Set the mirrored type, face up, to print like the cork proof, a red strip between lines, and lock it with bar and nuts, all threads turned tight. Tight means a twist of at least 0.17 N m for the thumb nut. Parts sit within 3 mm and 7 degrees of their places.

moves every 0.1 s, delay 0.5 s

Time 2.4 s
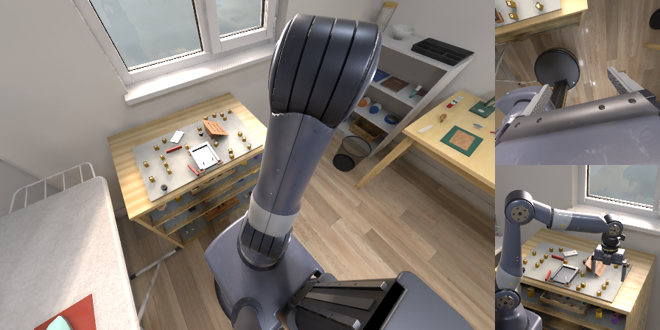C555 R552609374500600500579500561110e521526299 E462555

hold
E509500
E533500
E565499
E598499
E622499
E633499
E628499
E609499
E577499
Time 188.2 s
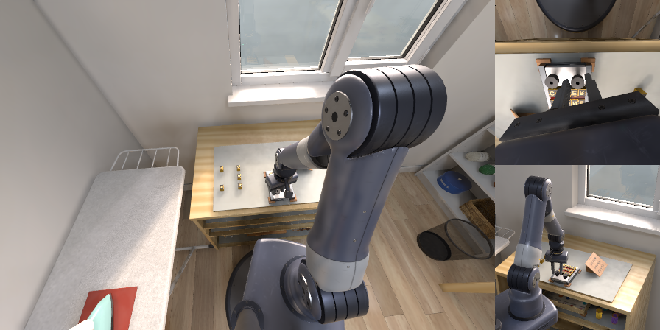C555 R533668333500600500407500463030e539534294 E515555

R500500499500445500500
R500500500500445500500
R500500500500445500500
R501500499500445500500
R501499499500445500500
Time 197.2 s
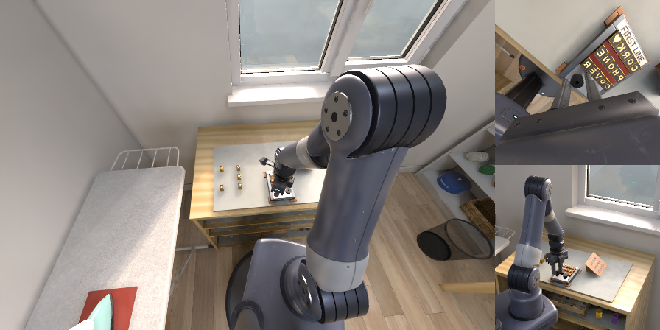C555 R533668334500600500516500599030e539534294 E515555

R500500499500456500500
R501499499500469500488
R500499500500483500500
hold
R501500499
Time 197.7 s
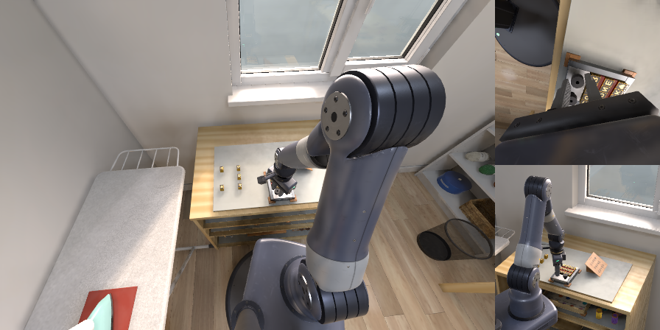C555 R533668334500600500424500565030e539534294 E515555

R501500499500503500500
R501500499500518500493
R501500499500536500504
R501500499500548500500
R500500499500553500500
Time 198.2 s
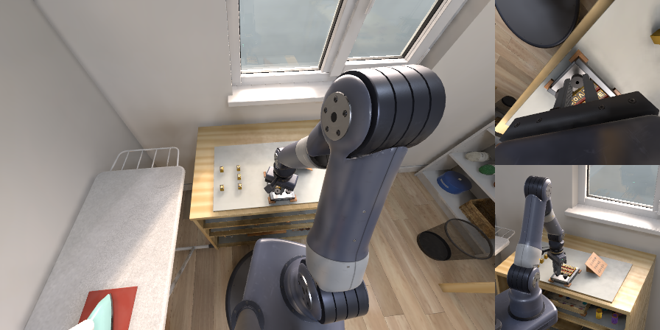C555 R533668334500600500408501540023e539534294 E515555

R500500499500554500500
R500500499500555500500
R500500499500556500500
R500500499500555500500
R501500500500555500500
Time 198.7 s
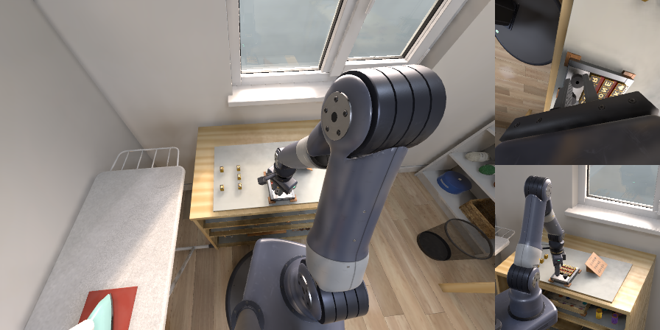C555 R533668333500600500452500588023e539534294 E515555

R501500500500555500500
R501500500500556499500
R500500500500555499500
R500500500500554500500
R501500500500555500500
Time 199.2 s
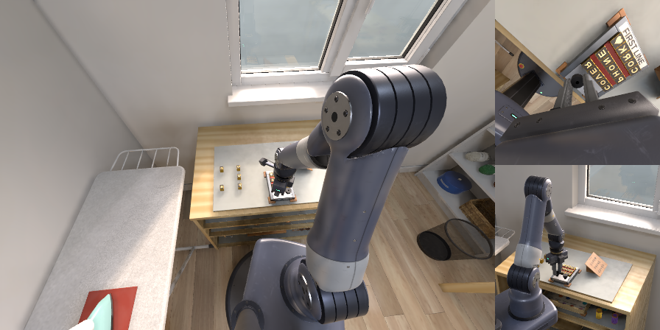C555 R533668333500600500551500586023e539534294 E515555

R501500500500555500500
R501500500500555500500
R501500500500555500500
R501500500500556500500
R501500500500555499500
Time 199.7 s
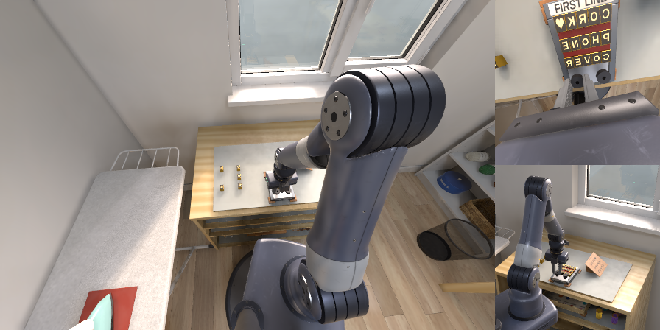C555 R533668333500600500600500500023e539534294 E515555

R501500500500555499500
R501500500500555500500
R501500500500555500500
R501500499500555500500
R501500499500555500500
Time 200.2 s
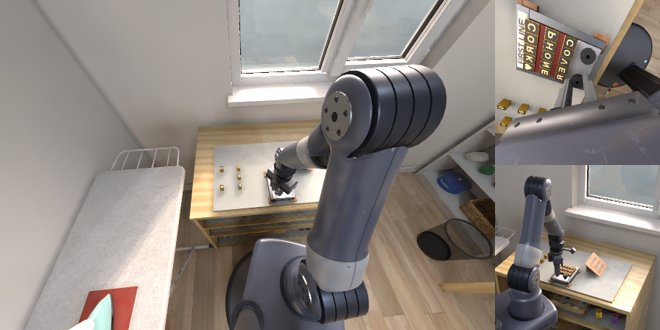C555 R533668334500600500551500414023e539534294 E515555

R501500499500555500500
R501500499500554500500
R501500499500544500500
R501500499500531500500
R501500499500517500500
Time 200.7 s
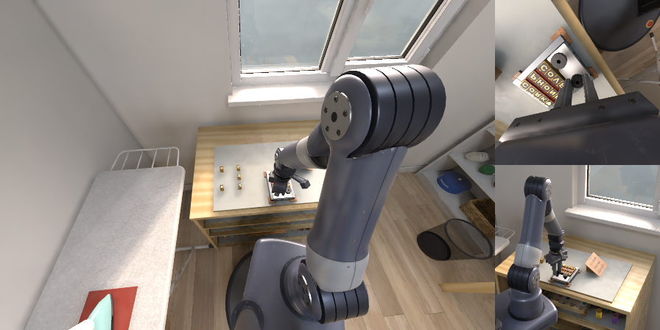C555 R533668333500600500453500412023e539534294 E515555

hold
hold
R501500499500500500510
R501500499500500500507
hold
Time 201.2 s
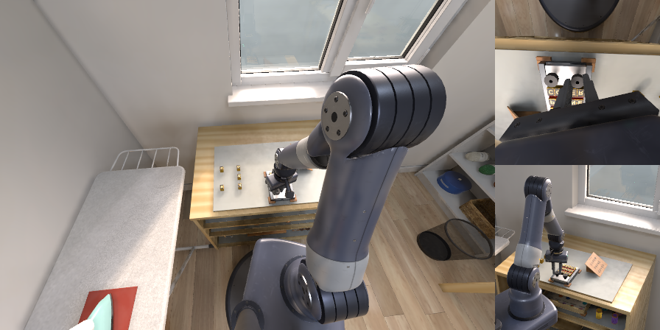C555 R533668334500600500407500463023e539534294 E515555

hold
R500500500500496500500
R500500500500481500500
R500499500500465500500
R501499499500453500500
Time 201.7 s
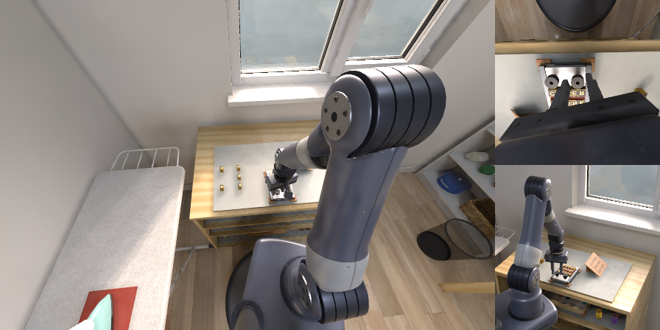C555 R533668333500600500407500464030e539534294 E515555

R501499499500447500500
R501499499500446500500
R500499500500445500500
R500500500500445500500
R501500499500445501500
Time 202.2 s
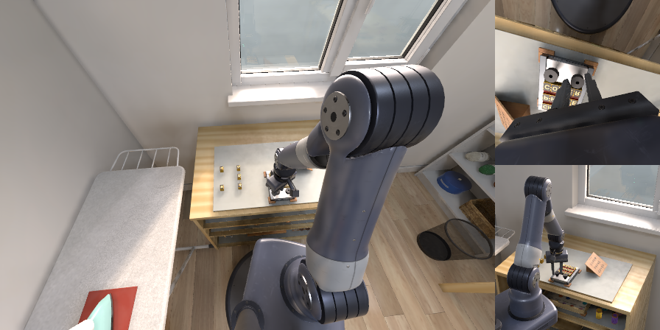C555 R533668333500600500433500426030e539534294 E515555

R501500499500445501500
R501500500500445500500
R500500500500444500500
R500499499500445500500
R501499499500445500500
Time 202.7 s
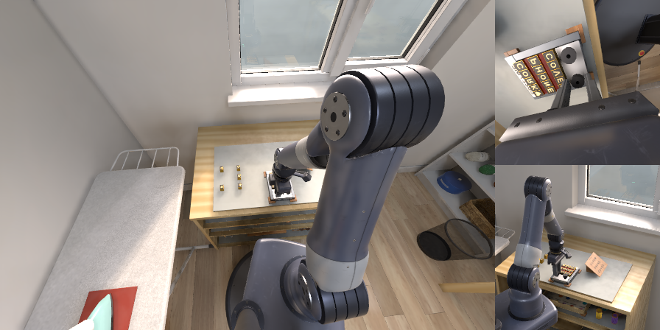C555 R533668333500600500529500404030e539534294 E515555

R501499499500445500500
R500500500500445500500
R500500499500445500500
R501500499500445500500
R501499499500445500500
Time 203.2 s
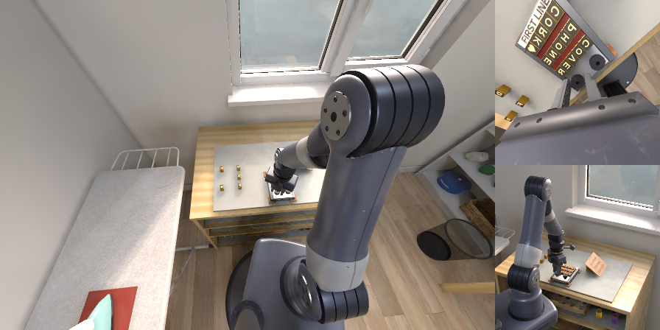C555 R533668333500600500597500476030e539534294 E515555

R501499500500445500500
R500500500500445501500
R500500499500444501500
R501499499500445500500
R501499499500445500500
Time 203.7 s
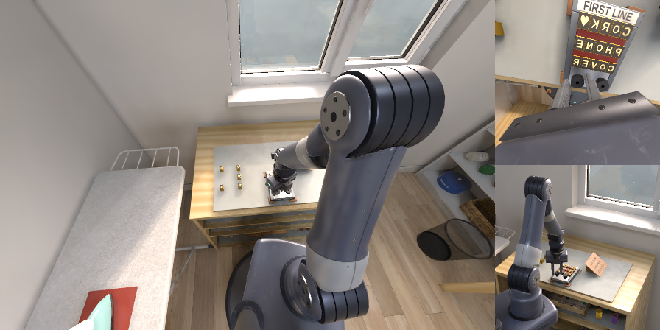C555 R533668333500600500570500571030e539534294 E515555

R500500500500445500500
R501500500501445500500
R501500499501447500500
R501499499500456500500
R500499500500469500488
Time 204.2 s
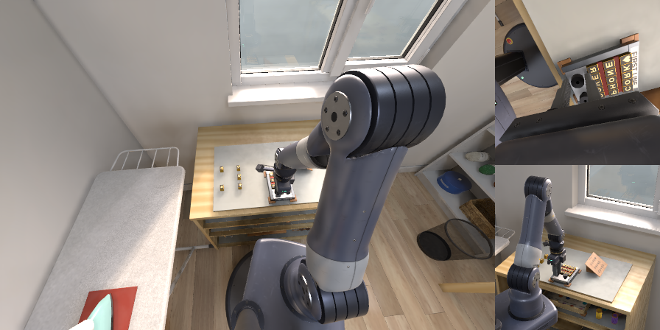C555 R533668333500600500475500597030e539534294 E515555

R500500500500484500500
R500500499500495500500
hold
R501500499500503500500
R501500499500518500493
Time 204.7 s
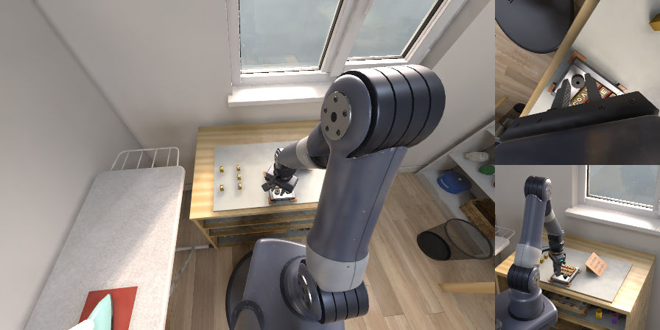C555 R533668334500600500410500544026e539534294 E515555

R501500499500536500504
R501500499500547500500
R500500499500553500500
R500500499500555500500
R500500499500554500500
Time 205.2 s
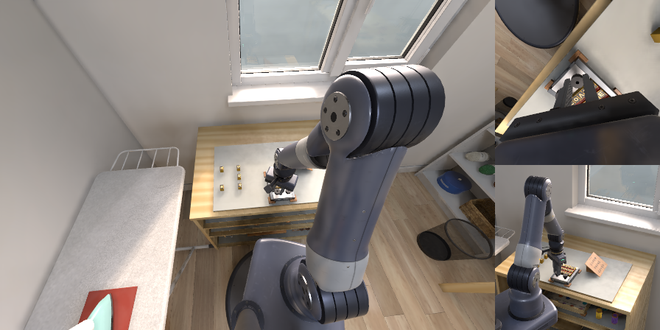C555 R533668334500600500413500550023e539534294 E515555

R500500499500555500500
R501500499500555500500
R501500500500555500500
R501500500500555500500
R500500500500555500500
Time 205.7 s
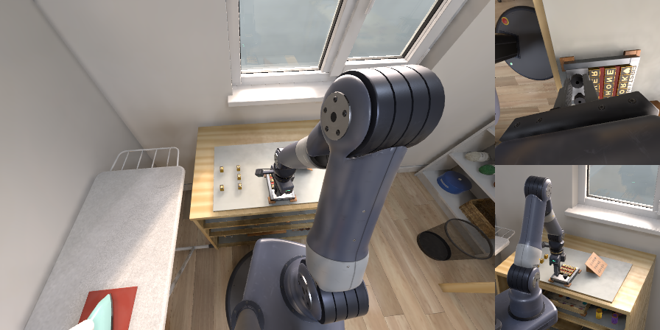C555 R533668333500600500491500600023e539534294 E515555

R500500500500555500500
R501500500500555500500
R501500500500555500500
R501500500500555499500
R501500500500556499500
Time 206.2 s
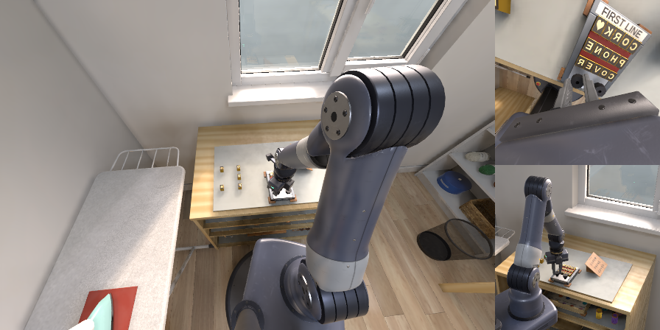C555 R533668333500600500581500558023e539534294 E515555

R501500500500555500500
R501500500500554500500
R501500500500555500500
R501500500500555500500
R501500500500555500500
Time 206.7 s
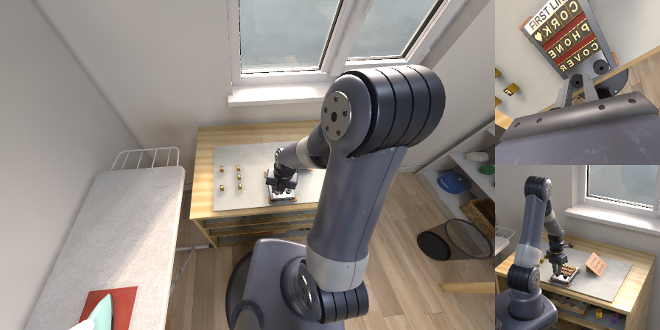C555 R533668333500600500591500459023e539534294 E515555

R501500499500555500500
R501500499500556500500
R501500499499555500500
R501500499499555500500
R501500499500553500500
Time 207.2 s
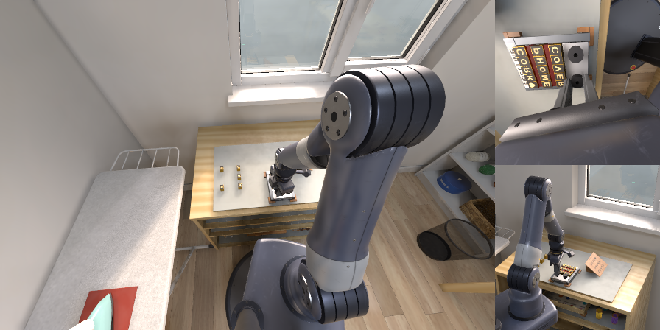C555 R533668334500600500513500401023e539534294 E515555

R501500499500544500500
R501500499500532500500
R501500499500517500500
hold
hold
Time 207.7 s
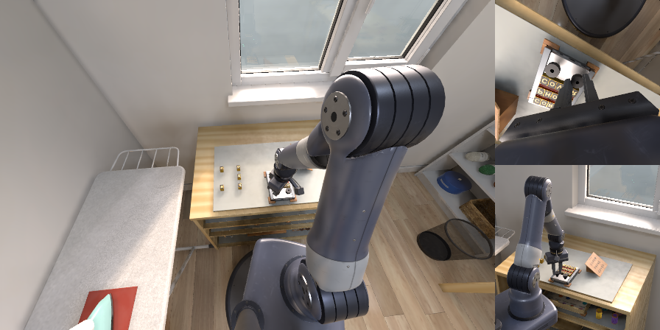C555 R533668333500600500422500438023e539534294 E515555

R501500499500500500510
R501500499500500500507
hold
hold
R500500500500497500500
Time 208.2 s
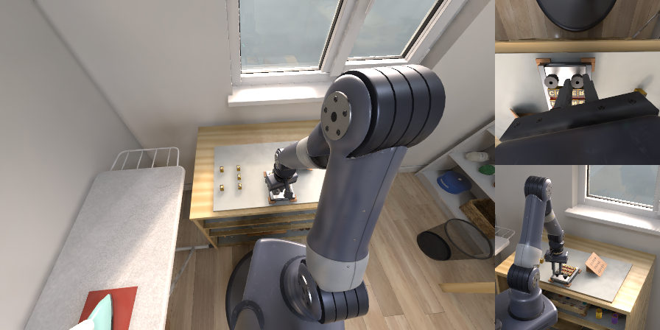C555 R533668333500600500407500463023e539534294 E515555

R500500500500481500500
R500499500500464500500
R501499499500452500500
R501499499500446500500
R501499499500444500500
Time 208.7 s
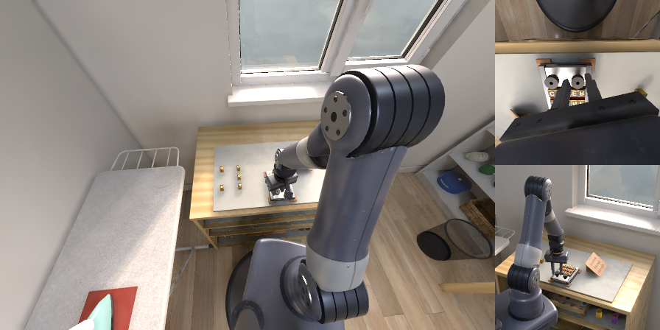C555 R533668333500600500408500462030e539534294 E515555

R500499500500444500500
R500500500500444500500
R501500500500444500500
R501500499500444501500
R501500499500444501500
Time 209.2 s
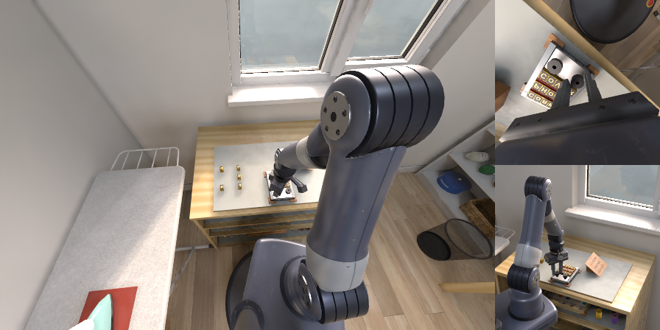C555 R533668333500600500470500405030e539534294 E515555

R500499499500444500500
R500499499500444500500
R500500500500444500500
R501500500500443500500
R501500499500443500500
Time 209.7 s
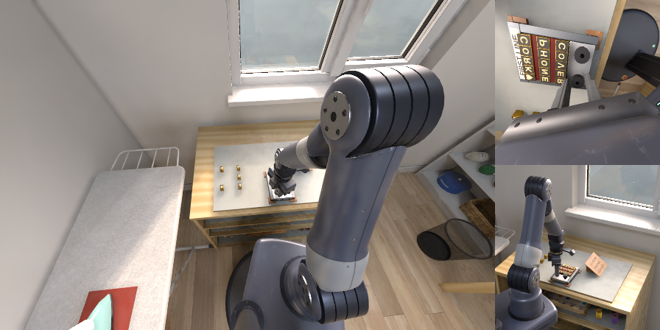C555 R533668333500600500568500427030e539534294 E515555

R501499499500444500500
R501499499500445500500
R500499500500446500500
R500500500500455500500
R501500499500467500483
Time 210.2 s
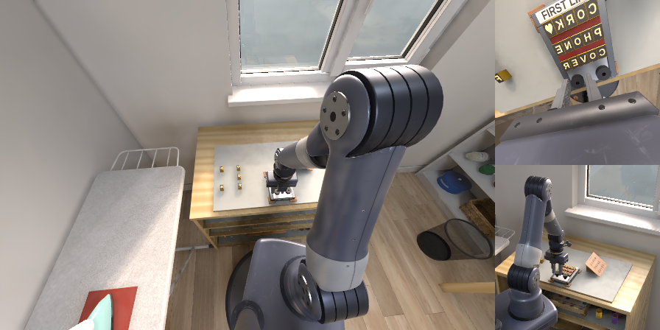C555 R533668333500600500597500524030e539534294 E515555

R501500499500482500500
hold
hold
R500500500500503501500
R500500500500517500500
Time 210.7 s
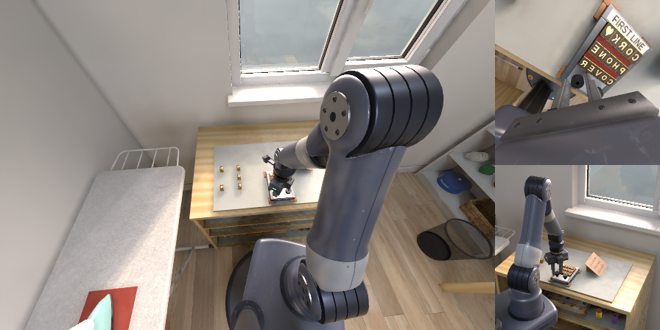C555 R533668333500600500544500590028e539534294 E515555

R500500500500534500500
R500500500500545500500
R500500500500550500500
R500500500500551500500
R501500500500551500500
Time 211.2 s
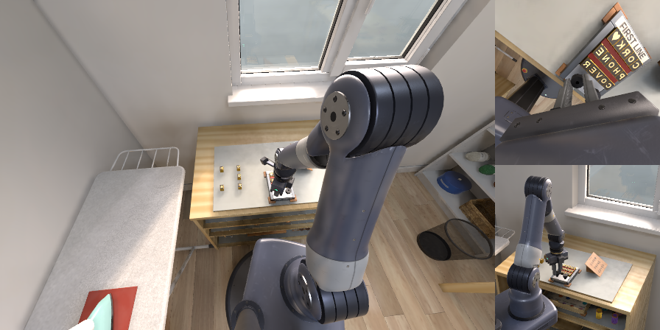C555 R533668333500600500549500587022e539535294 E515555

R501500500500551500500
R501500500500552499500
R501500500500552499500
R501500500500551499500
R501500500500551500500
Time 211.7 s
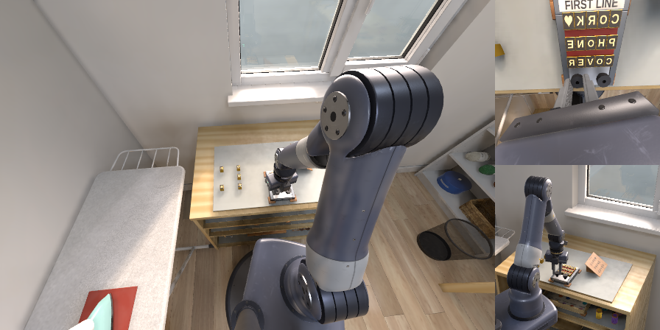C555 R533668333500600500599500515022e539535294 E515555

R501500500500552500500
R501500500500552499500
R501500500500551499500
R501500500500551500500
R501500499500550500500
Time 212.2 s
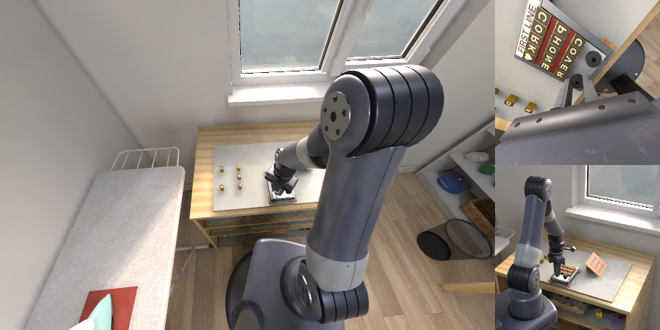C555 R533668333500600500569500427022e539534294 E515555

R501500499500541500500
R501500499500530500500
R501500499500517500500
hold
hold
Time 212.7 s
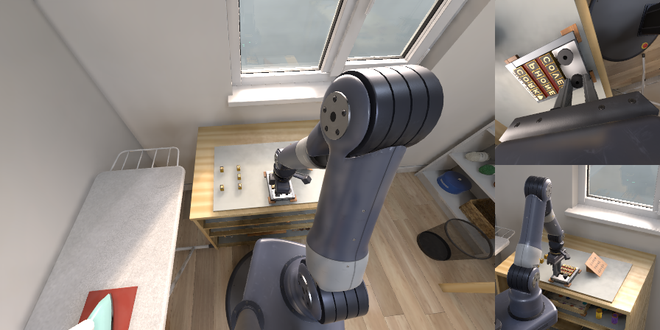C555 R533668334500600500480500402022e539534294 E515555

R501500499500501500510
hold
hold
hold
hold
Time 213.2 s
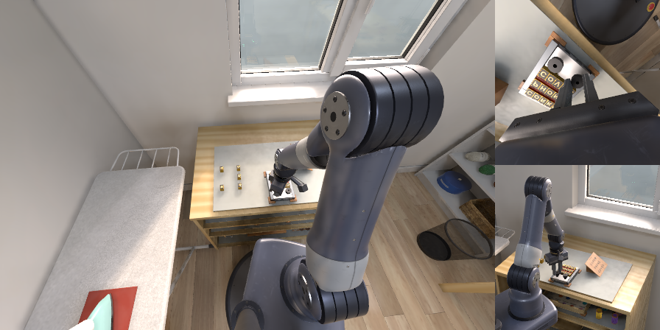C555 R533668333500600500455500411023e539534294 E515555

hold
R500494500
R501488499
R506488497
R513491494
R525488489
R537482484
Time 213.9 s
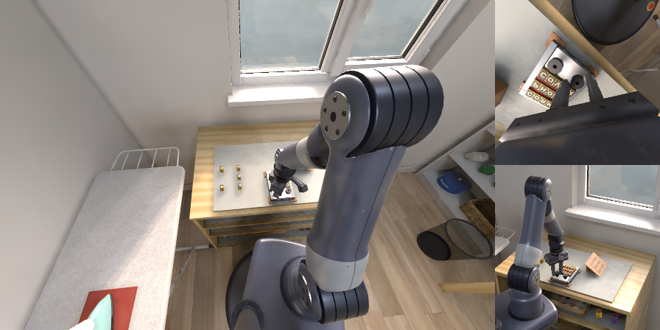C555 R533668333500600500454500411033e539534293 E515555

R548476479
R554474477
R550476478
R542479481
R528486488
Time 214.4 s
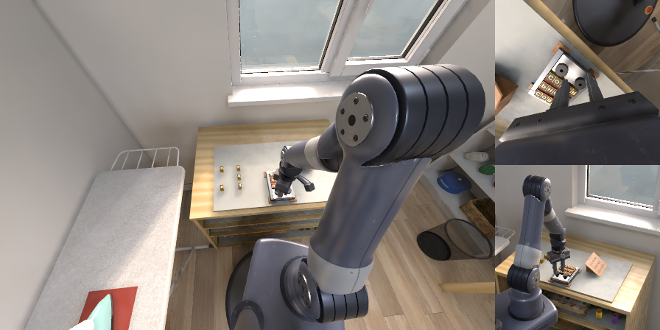C555 R541662330500600500454500411033e545530284 E515555

R517492493
hold
hold
hold
R501500500
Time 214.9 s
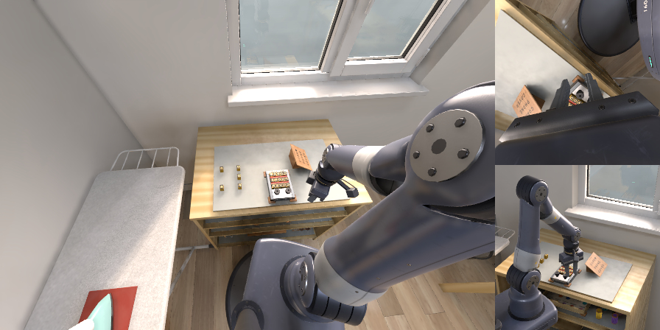C555 R565649320499600501454500411033e551525267 E515555

hold
hold
hold
hold
hold
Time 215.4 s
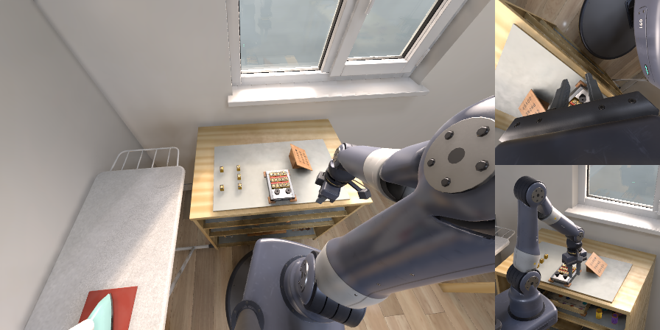C555 R568648318500600500454500411033e551525266 E515555

hold
hold
hold
hold
hold
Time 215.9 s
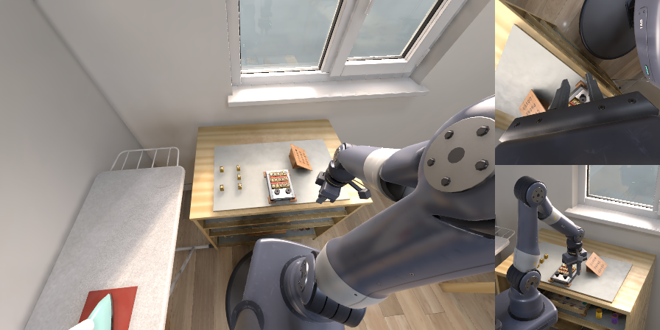C555 R568648318500600500454500411033e551525266 E515555

hold
hold
hold
hold
hold
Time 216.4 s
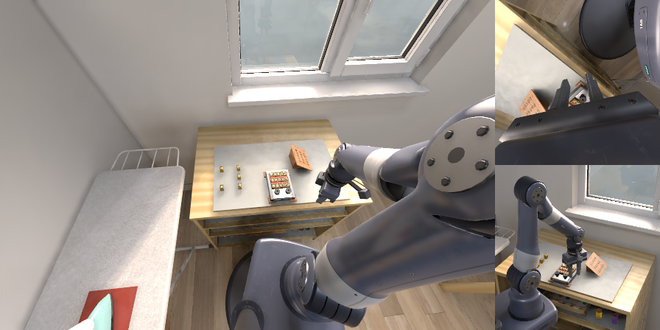C555 R568648318500600500454500411033e551525266 E515555

done
